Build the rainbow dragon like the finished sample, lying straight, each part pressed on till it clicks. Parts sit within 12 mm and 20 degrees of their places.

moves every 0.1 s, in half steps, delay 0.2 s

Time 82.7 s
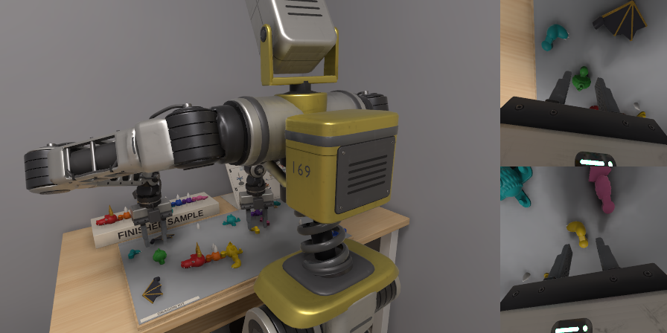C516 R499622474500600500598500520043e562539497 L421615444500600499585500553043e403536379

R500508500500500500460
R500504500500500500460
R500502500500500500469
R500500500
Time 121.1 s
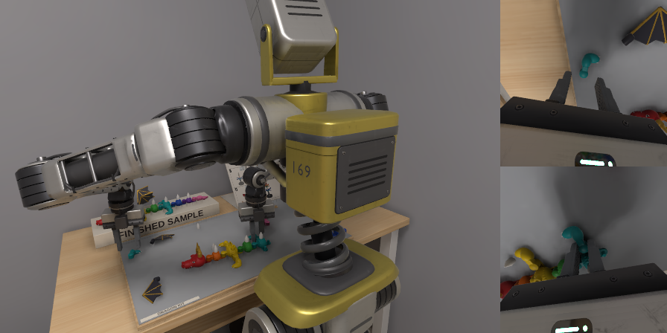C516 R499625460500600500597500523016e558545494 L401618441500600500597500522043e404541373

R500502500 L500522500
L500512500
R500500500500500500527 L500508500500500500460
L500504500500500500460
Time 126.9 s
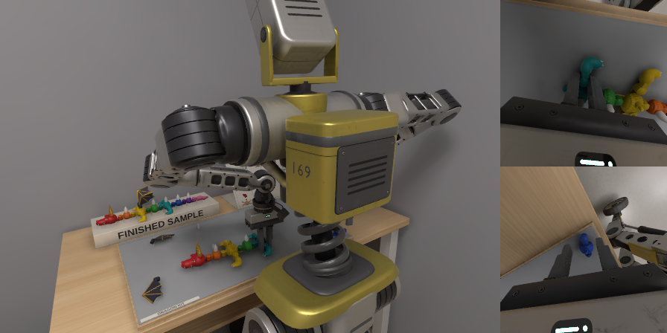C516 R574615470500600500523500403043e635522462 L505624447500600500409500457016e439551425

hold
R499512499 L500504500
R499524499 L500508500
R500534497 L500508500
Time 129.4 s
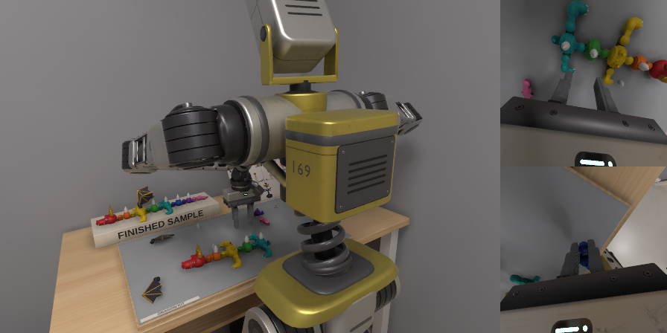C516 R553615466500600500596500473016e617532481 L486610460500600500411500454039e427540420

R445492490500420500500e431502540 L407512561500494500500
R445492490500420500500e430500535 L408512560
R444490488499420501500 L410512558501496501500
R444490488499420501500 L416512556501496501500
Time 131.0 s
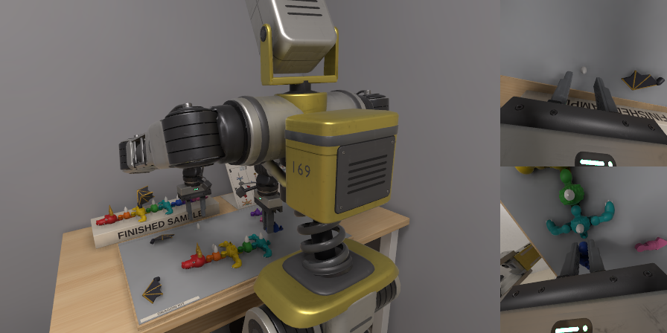C516 R508616457500600500459500591016e560532498 L444615488501600500415500448039e427540420

hold
hold
R500500500
hold
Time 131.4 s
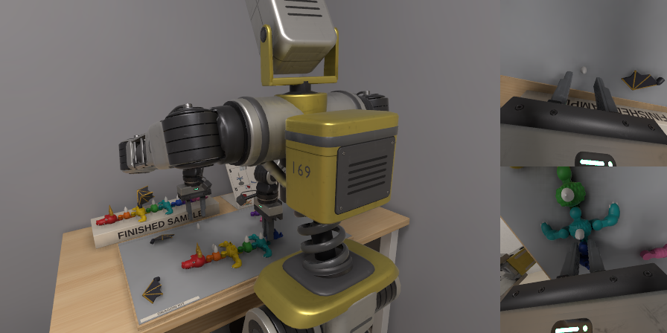C516 R508621457500600500458500591016e559535497 L444615488501600500415500448039e427540420

hold
R500504500
R499510501
R499514501
R500514500
R500512500
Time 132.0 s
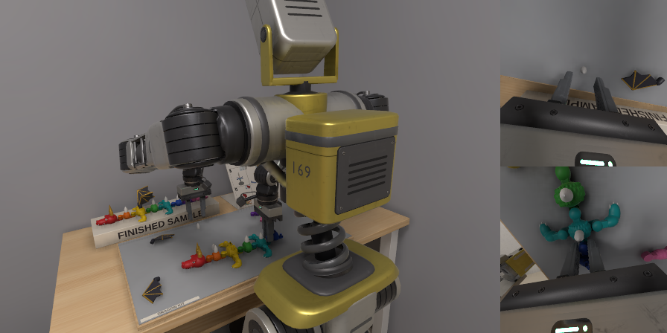C516 R508623457500600500458500591016e559535497 L444615488501600500415500448039e427540420

R500510500
R500508500
R500510500
R500516500
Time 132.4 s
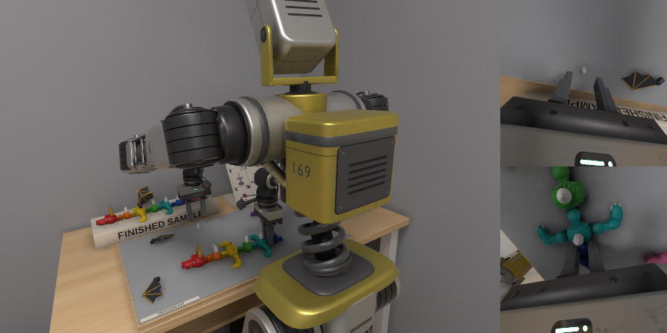C516 R508625457500600500458500591016e558537497 L444615488501600500415500448039e427540420

R500522500
R500528500
R501532501
R501532501
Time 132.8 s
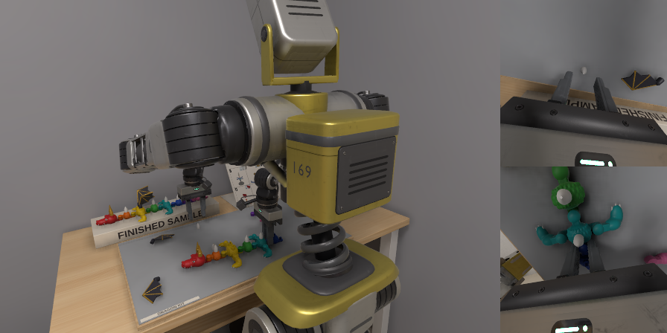C516 R508625457500600500458500591016e558537497 L444615487500600500415500448039e427540420

R501528501
R503518500
R503506500
R503496500
R501490501
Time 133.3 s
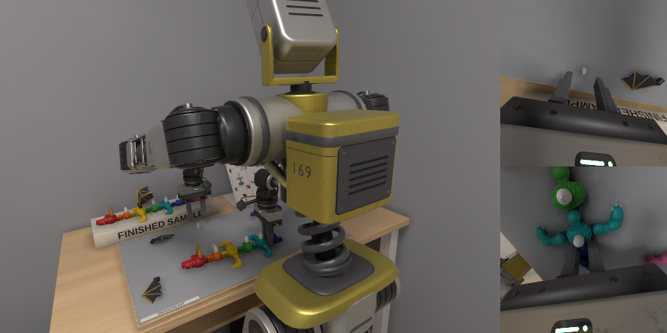C516 R508626457500600500458500591016e558538497 L444615487500600500415500448039e427540420

R500490500
hold
R499498499499500501500
hold
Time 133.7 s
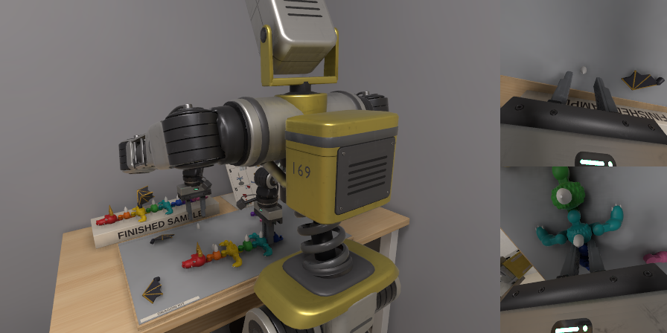C516 R508624457500600500458500591016e558537497 L444615488501600500415500448039e427540420

hold
hold
R500504500 L500512500
R500510500 L500526500501500501500
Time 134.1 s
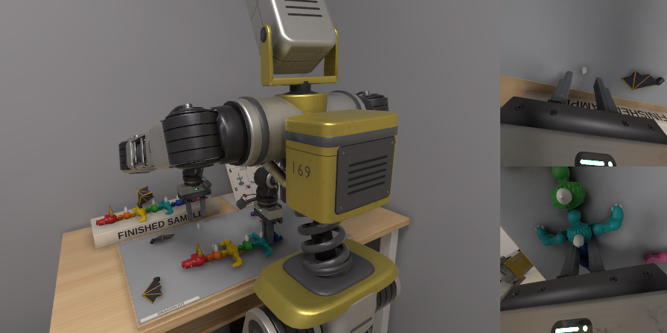C516 R508624457500600500458500591016e559537497 L444615488501600500415500448039e427540420

R500508500 L500536500
L503540500
R500502500 L503532500
L500522500
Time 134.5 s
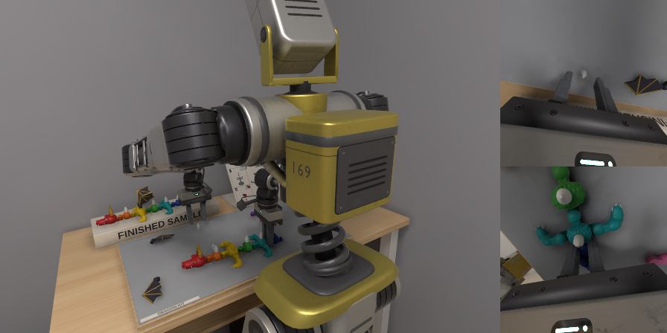C516 R508626457500600499458500591016e559537497 L444621488500600500415500448039e429542421

L499514501
R500500500500500500519 L500508500500500500461
hold
hold
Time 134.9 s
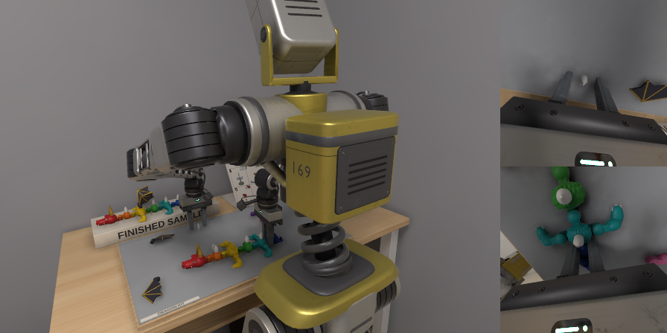C516 R508626457500600500458500591016e559538497 L444626488500600500415500448039e431545421

hold
hold
R500490500
R500474500
R500452500
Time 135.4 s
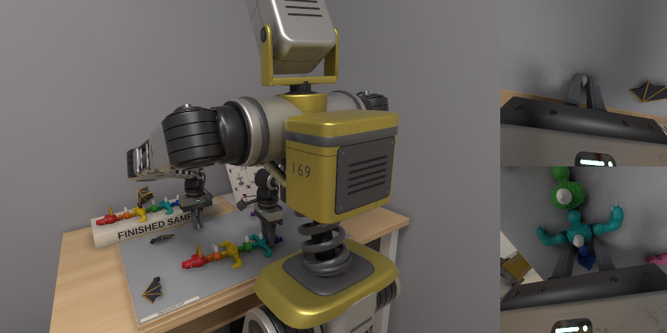C516 R508626457500600500458500591035e559538497 L444626487500600500415500448011e431545421

R501438504500506500508
R503444519500532500500
R505462536499560499500
R507482547499576499500
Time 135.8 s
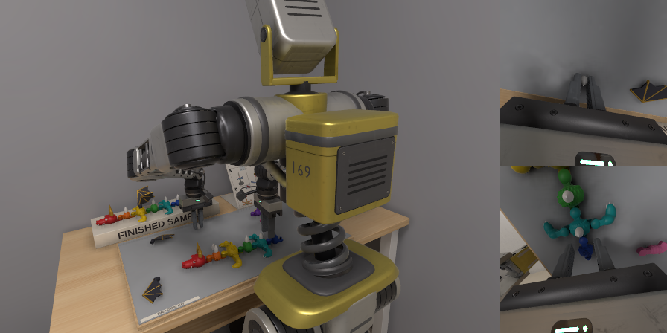C516 R508616457499600500460500592043e560532498 L444626488500600500415500448011e431545421

R507496553500582500500
R508502552500584500500
R508502552500584500500
R508502552500584500500
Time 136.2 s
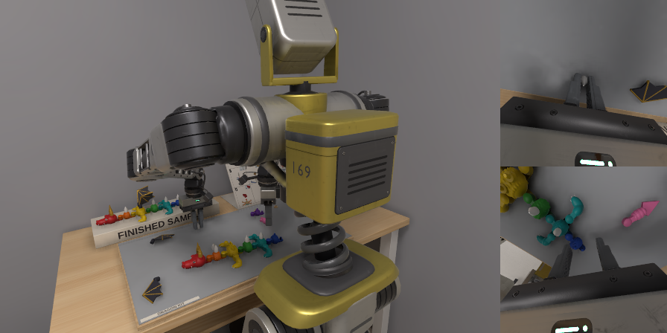C516 R509611467500600500512500599043e569530499 L444626488500600500415500448011e431545421

R507502553500584500500
R508502552500586500500e523496499
R508502552500586500500e520496498
R507500553500584500500
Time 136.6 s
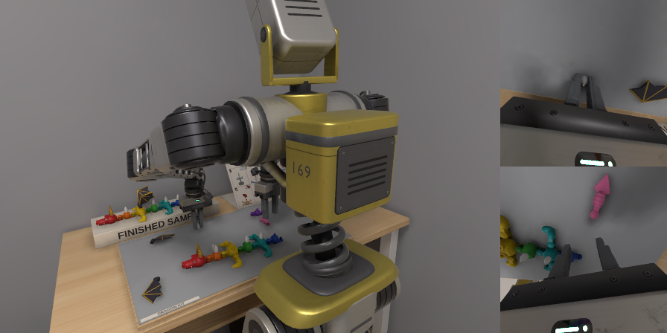C516 R511611478500600500570500571043e576532498 L444626488500600500415500448011e431545421

R508500552500584500500
R508502552500584500500
R508502552500584500500 L500498500
R508500552500584500500 L501484499
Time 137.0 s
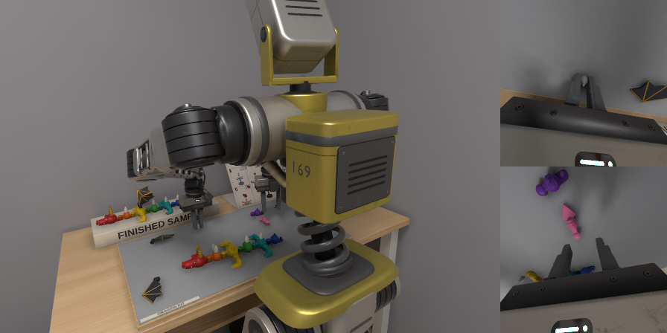C516 R513611490500600500599500514043e581532498 L444626488500600500415500448011e431545421

R508500552500584500500 L510468496
R508500552500584500500 L542460484
R507500550500582500500 L575462471
R506502543500568500500 L596470461
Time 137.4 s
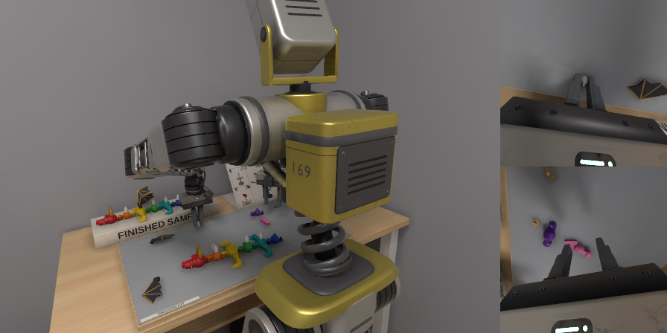C516 R515612501500600500587500451043e583533497 L445622487500600500415500448011e429543421

R504502531500552500500e496496501 L605480455
R502500517500530500500 L609484454
L610484456
L610482456
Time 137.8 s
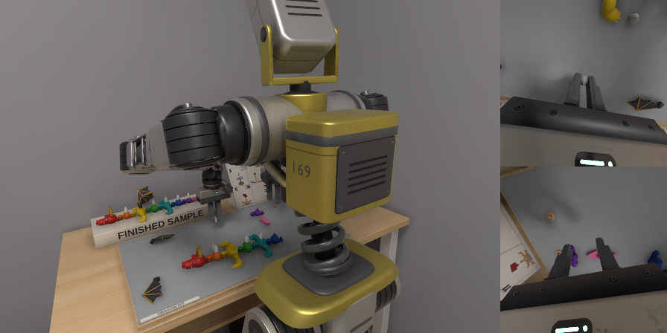C516 R516612511500600500550500414043e583534497 L465615479500600500415500448011e428540420

L610482456
L610484456
L608488456
L597504459
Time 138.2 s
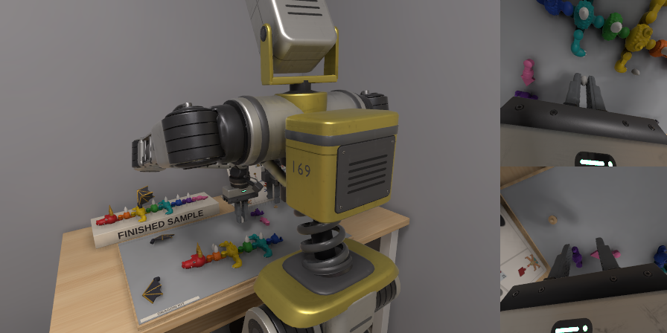C516 R516612511500600500547500411043e583533497 L490612469500600500415500448011e434541426

L583522467
L549528480
L517524493
L503514497
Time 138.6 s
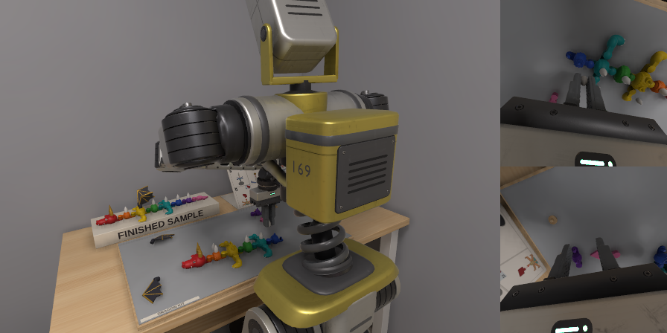C516 R516612511500600500547500412043e583533497 L511612460500600500415500448011e447544431

L500504500
hold
hold
L500508500
L501514501
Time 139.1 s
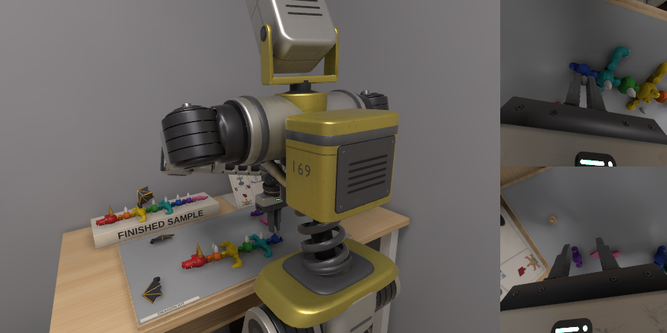C516 R516612511500600500547500412043e583533497 L513616459500600500415500448011e448546431

L503514500
L501512499
L500512500
L500512500
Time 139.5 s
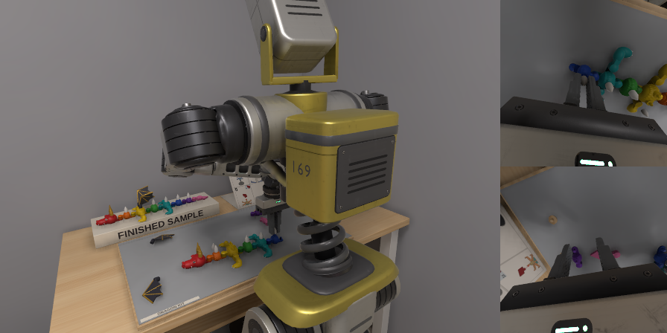C516 R516612511500600500547500412043e583533497 L514618459500600500415500448011e449547431

L500514500
L500522500
R500502500 L500528500
L500530500
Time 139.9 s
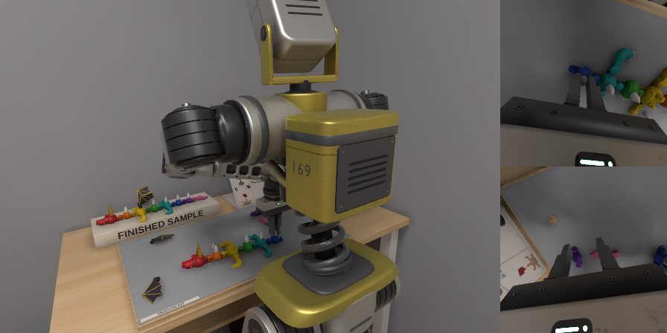C516 R516611511500600500547500412043e583533497 L514619459500600500415500448011e449547431

hold
hold
L500518500
L500506500
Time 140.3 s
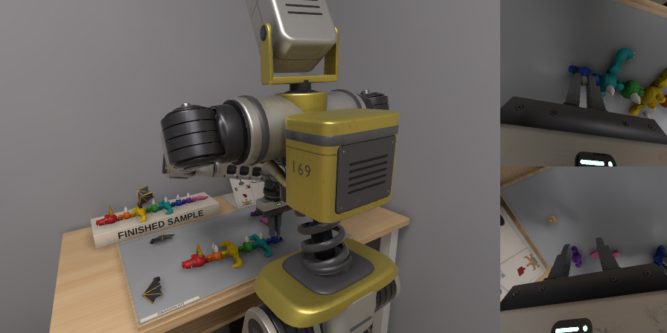C516 R516612511500600500547500412043e583533497 L514620459500600500415500448012e450548431

L500498500
L500490500
hold
L499494501
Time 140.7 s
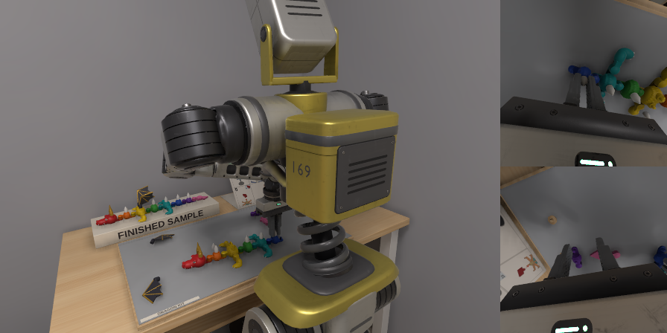C516 R516612511500600500547500412043e583534497 L514620459500600500415500448011e449548431

hold
hold
L500504500
L500510500
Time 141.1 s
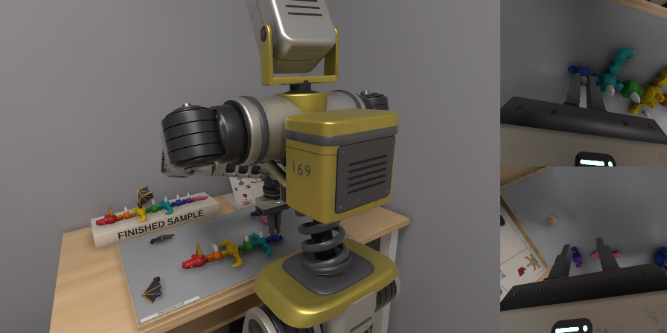C516 R516612511500600500547500412043e583533497 L514618459500600500415500448011e449547431

L501508499499500501500
L500504500499500501527
hold
hold
